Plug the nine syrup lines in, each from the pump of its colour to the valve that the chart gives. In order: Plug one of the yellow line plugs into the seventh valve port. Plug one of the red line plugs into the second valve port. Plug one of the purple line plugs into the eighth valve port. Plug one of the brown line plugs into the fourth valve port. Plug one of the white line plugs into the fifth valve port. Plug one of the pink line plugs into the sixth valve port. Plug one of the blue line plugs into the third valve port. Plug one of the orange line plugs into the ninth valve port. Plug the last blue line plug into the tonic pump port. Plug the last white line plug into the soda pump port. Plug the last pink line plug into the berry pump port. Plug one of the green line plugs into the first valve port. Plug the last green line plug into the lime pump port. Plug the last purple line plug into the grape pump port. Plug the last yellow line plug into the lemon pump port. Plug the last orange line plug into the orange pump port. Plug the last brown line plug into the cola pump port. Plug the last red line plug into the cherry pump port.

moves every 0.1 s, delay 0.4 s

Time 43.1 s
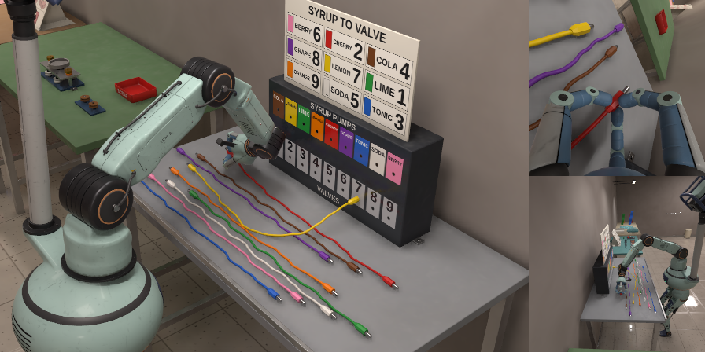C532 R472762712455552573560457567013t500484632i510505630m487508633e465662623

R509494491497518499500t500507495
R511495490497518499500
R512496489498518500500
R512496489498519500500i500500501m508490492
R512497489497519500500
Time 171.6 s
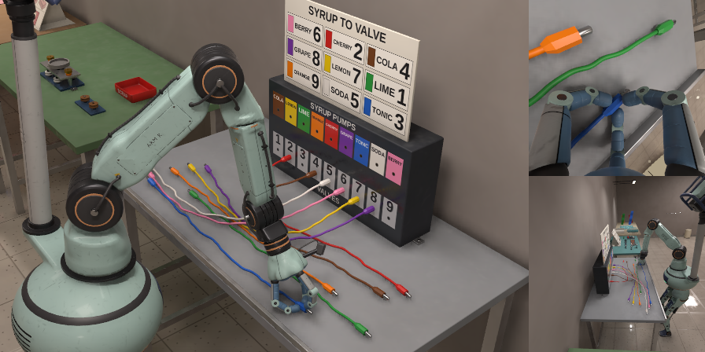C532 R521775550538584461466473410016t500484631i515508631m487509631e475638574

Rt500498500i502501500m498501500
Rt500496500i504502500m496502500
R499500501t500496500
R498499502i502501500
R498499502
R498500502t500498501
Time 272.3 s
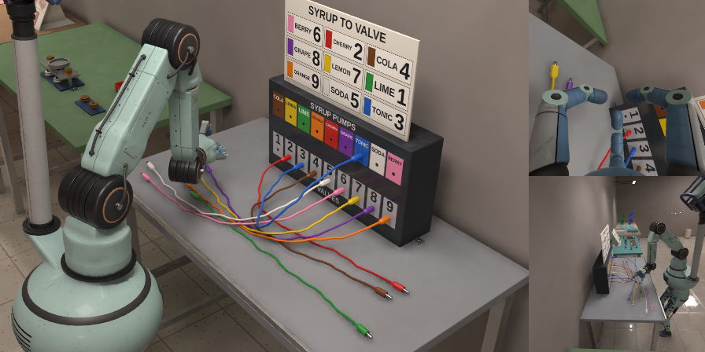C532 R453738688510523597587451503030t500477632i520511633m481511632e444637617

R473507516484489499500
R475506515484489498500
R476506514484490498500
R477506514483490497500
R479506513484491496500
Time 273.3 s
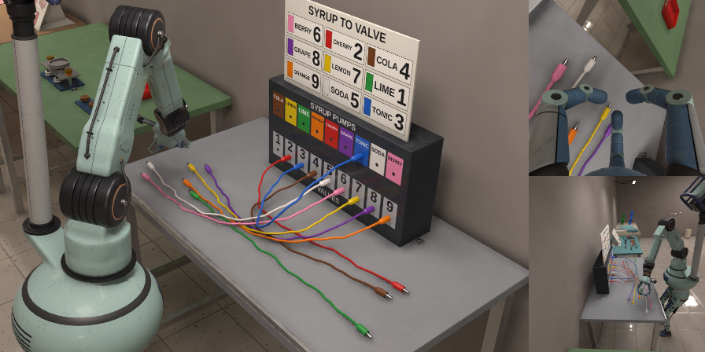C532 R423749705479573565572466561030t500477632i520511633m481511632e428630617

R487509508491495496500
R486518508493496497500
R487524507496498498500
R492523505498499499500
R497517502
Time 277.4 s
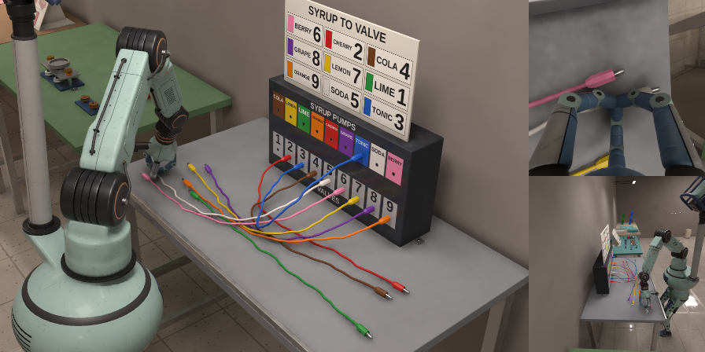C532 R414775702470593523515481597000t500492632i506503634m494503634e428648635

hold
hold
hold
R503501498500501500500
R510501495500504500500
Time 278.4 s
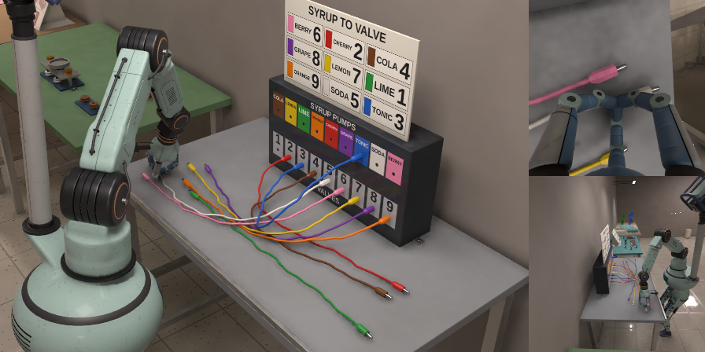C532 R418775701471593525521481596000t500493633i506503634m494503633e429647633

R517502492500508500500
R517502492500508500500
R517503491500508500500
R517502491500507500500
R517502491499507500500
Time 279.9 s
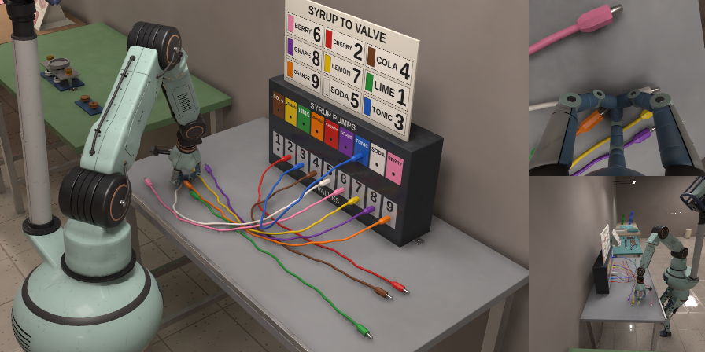C532 R434775693479593531546481587000t500493633i506503634m494503634e436643628

R503478502505503503500
R507479504510507506500
R510482507512508507500
R511487509512508506500
R512492512512510506500
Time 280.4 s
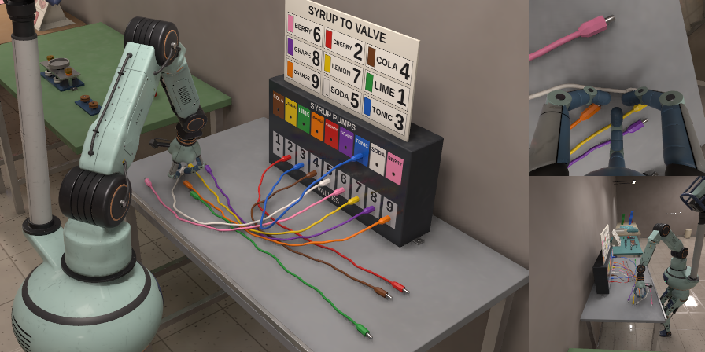C532 R435766693478591534548480585025t500478633i517510633m483510632e436638623

R511496513511512505500
R502498508508513503500
R493499502504514501500
R486501496499515500500
R483502493495515499500
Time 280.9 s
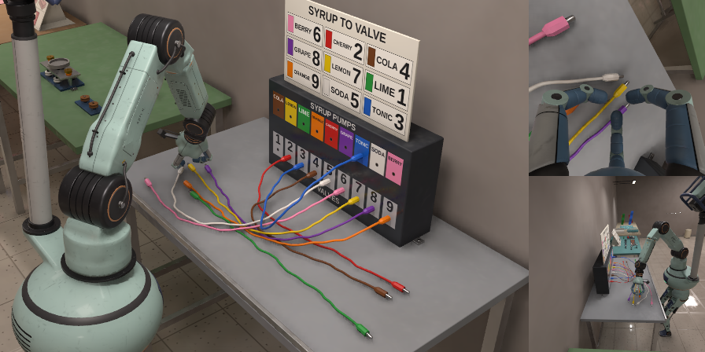C532 R440759699477579557565469569029t500477633i519511633m480511632e440637619

R486504493492513499500
R489506495490511499500
R493507497493507499500
R495506498
R498504498
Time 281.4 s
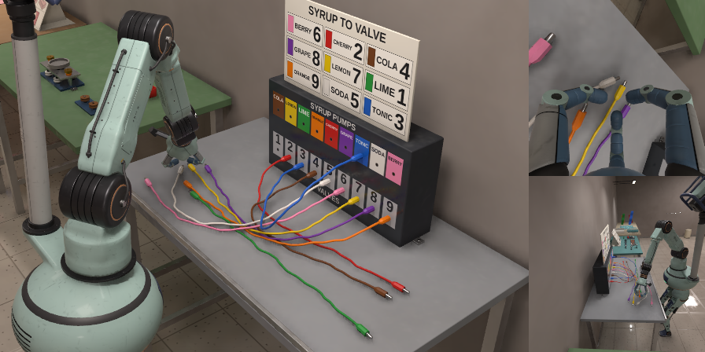C532 R435760698493581559581470551029t500477633i519511633m480511632e432633620

hold
hold
hold
R499505509500505500500
R499510518500510501500
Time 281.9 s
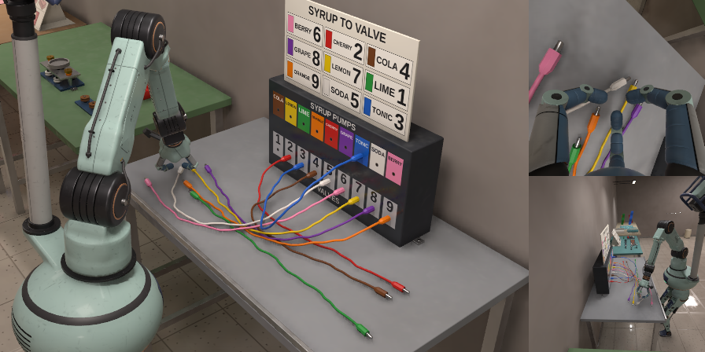C532 R433763696497584554584473547029t500477633i519511633m480511632e429634621

R499514520500512501500
R500513517500510500500
R500513510500507500500
R500513504
R500511501
R500509500
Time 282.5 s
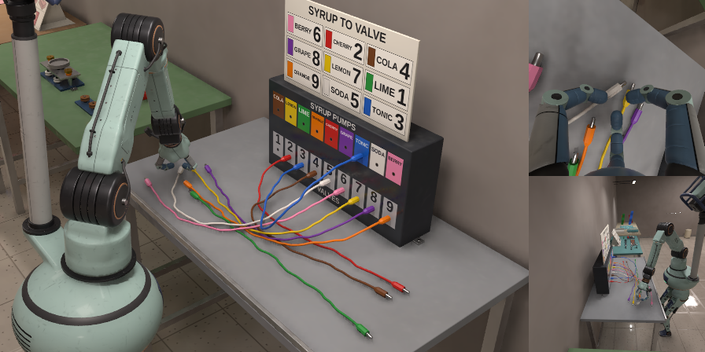C532 R433767703504584554590473536029t500477633i519511633m480511632e427639627

R500507500
R500505500
R500504500
R500503500
R501503500
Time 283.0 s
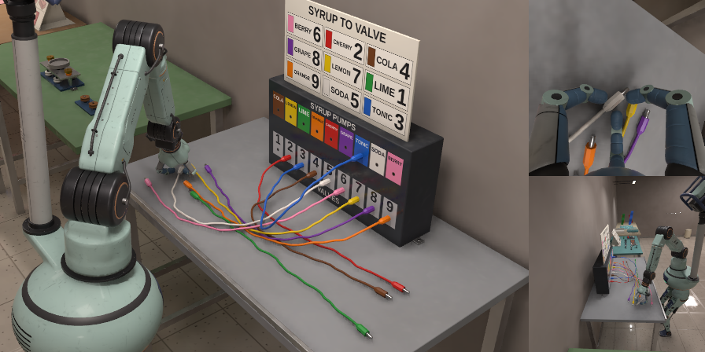C532 R433773705506584554591473532029t500477633i519511633m480511632e427644631

hold
hold
R501502499t500505501i496497500m504498501
R502502499501500499500
R502503499t500505500i495497500
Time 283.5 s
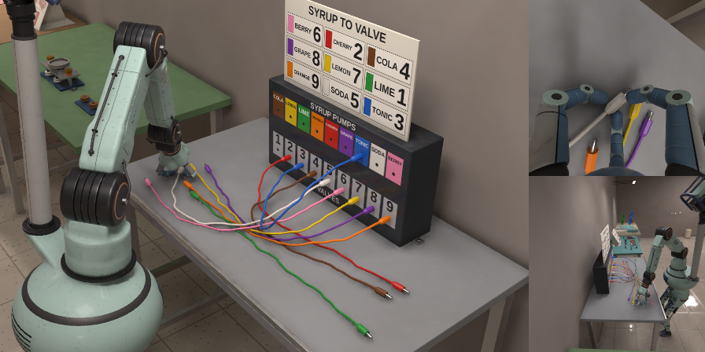C532 R433774705506584554591473532029t500478632i519511633m481511632e427644632

Rt500504500i499500500m504497500
R500504499t500504500m505497500
R500505500t500499500
R500505500499500500500t500500499i496497498m502498498
R500506500t500501498i493496497m504497496
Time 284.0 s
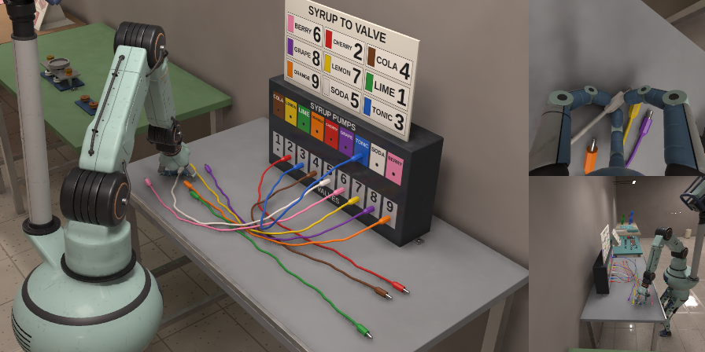C532 R434774705506584555591473531020t500483633i517510633m485509633e427644631

Ri494497497
Ri494497498m503497497
hold
hold
R501499499507500498500i496497500
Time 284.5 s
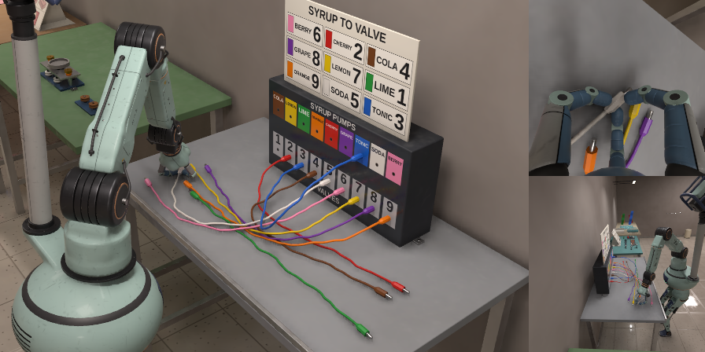C532 R434775705506584554591473531018t500484632i517510632m487508632e427645632

R501493498515500497500
R500487498519500497500t500502499
R500485498519500498500t500504498m505496497
R500485498519500498500t500505498i498499500m505495497
R501484498518500497500i498499499m506494496
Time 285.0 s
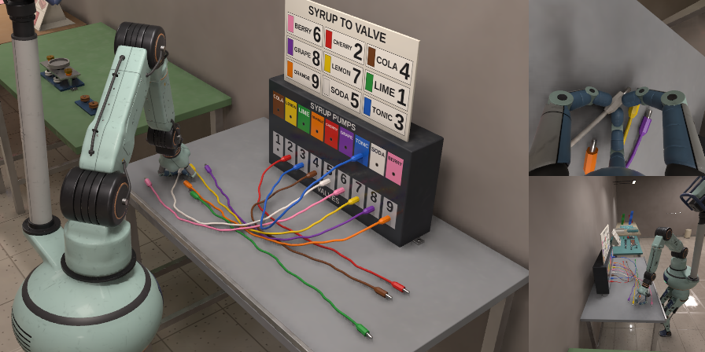C532 R434773705508577563590468528015t500483632i513507631m487508632e428644631

R506476495513501498500t500506497i497498498m506493495
R513470490508501499500i497498498m507493494
R523470482503502500500t500507496i497498498m508492493
R532476477499503500500m508491493
R536480475498503500500i498499500
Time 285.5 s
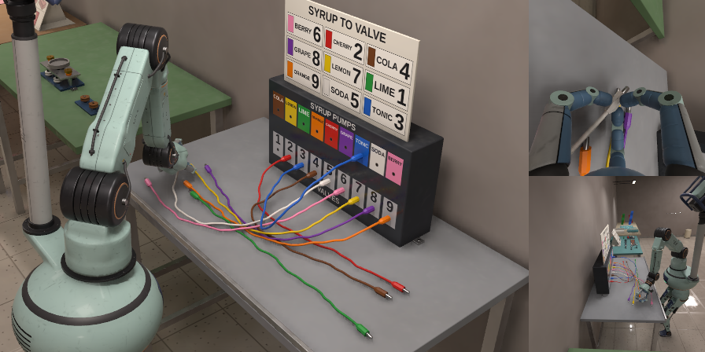C532 R435762704511554584589457516013t500484632i512506631m487508632e429644631

R538481474498503500500i499500501m507491493
R538482473498503500500
R537482473497504501500i500500501
R537482474497504501500t500507495m508490493
R538481473498504500500
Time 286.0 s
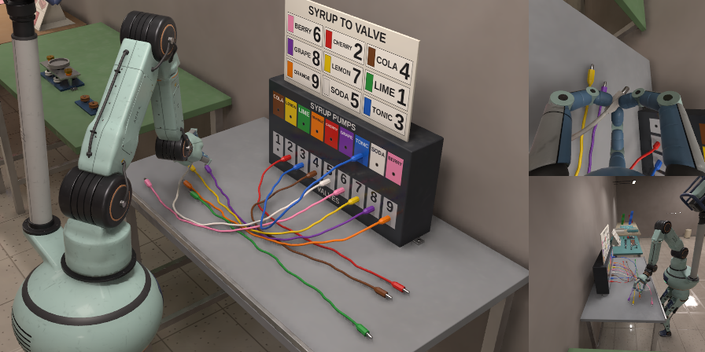C532 R451749692515553583590457511012t500484632i510505630m487508632e437632616

R538481474498504500500
R538481474498504500500
R537482474498505500500
R538482473497506501500t500508495i501500502m508490492
R537482474497506501500
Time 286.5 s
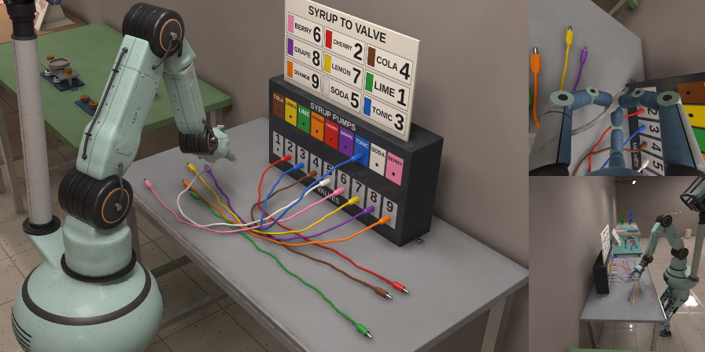C532 R472739678520557580591459507012t500484632i510506630m487508633e441623599

R538481473498506500500
R537481474498506500500
R537481474498507501500
R537481474498508501500
R537481474498508500500t500508494
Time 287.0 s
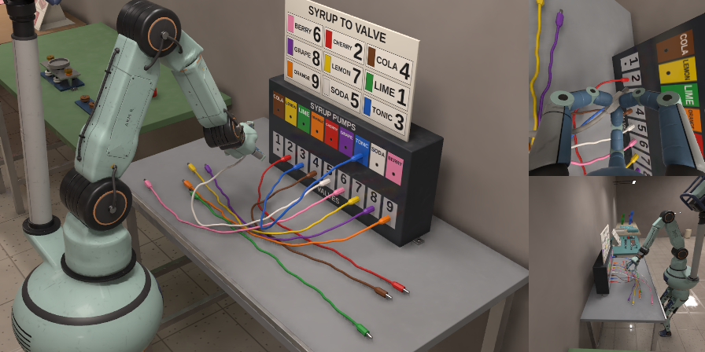C532 R492729663526560576592460500013t500484632i511506632m487508633e440618586

R536482475498509500500m509490491
R537482475498510501500
R537482474498511501500
R536484474498512501500i501500500
R537487473498514501500
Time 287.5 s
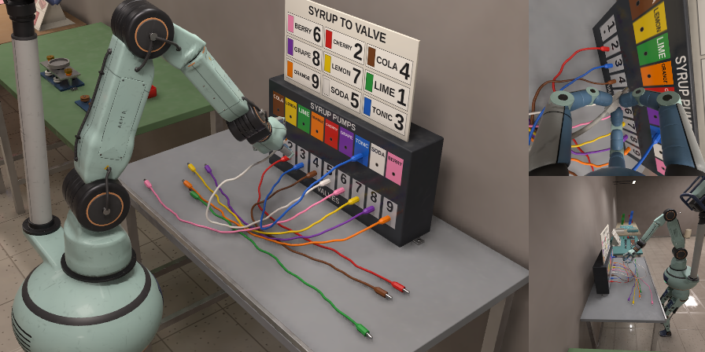C532 R513719649536563569591461488013t500484632i511506632m487508633e439615578

R538492473498515501500t500509494
R539497474498517501500t500510493i498499500m510489490
R537501475499518501500i497499499m511488489
R535507476499516501500t500511492i496498498m512487488
R532514478499512501500t500510493m511488489
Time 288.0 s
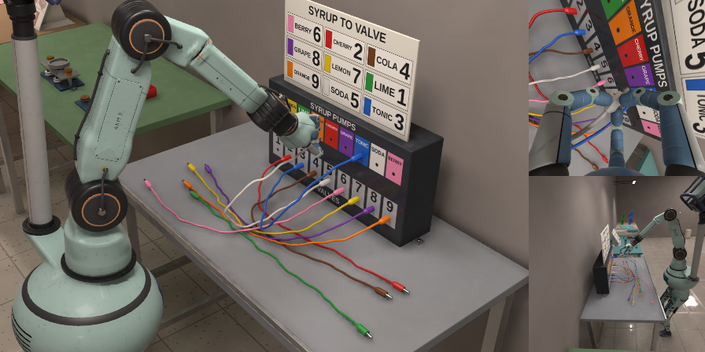C532 R534712633549567557587463468013t500484632i512506631m487508633e440615575

R526521483499507500500i497498499
R520523489
R515518497t500509494i500500501m509489490
R512512504t500507495i501501501m508490492
R509507507
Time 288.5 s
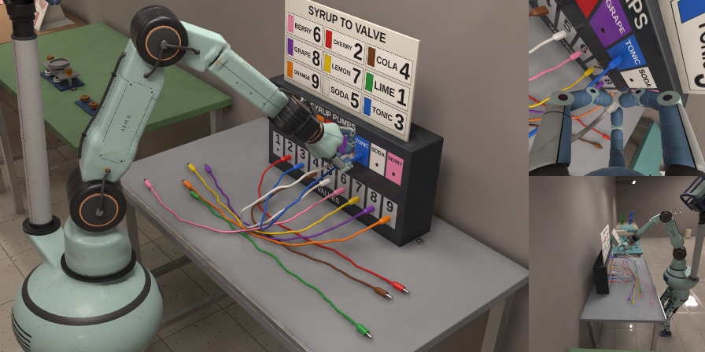C532 R552718621559569542578464449013t500484632i511506631m487508633e450620576

R508505507t500508494m509490491
R506502505
R505500504
R504499503
R503499503
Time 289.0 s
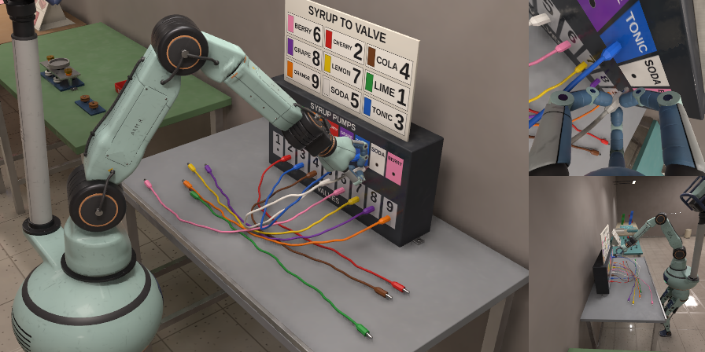C532 R558724622560568542578464448013t500484632i511506632m487508633e458624578

hold
hold
hold
hold
R503501501500498500500
